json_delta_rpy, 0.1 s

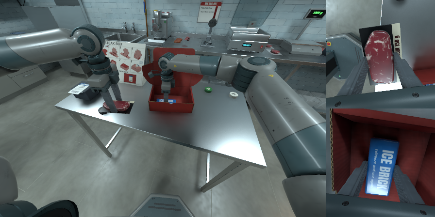R 666 28 18, 0 0 -100, 100 -1 0, 57. L 483 247 146, 0 0 -100, 100 0 0, 56. Base. Head 4 45. Camera 137 8 487, 71 5 -71, 8 -100 0

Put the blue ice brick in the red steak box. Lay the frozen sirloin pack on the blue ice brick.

{"right": {"position": {"x": 0.1, "y": 0.2, "z": 22.9}, "grip": 0.58}, "left": {"position": {"x": 14.4, "y": -16.7, "z": -1.1}, "grip": 0.36}}
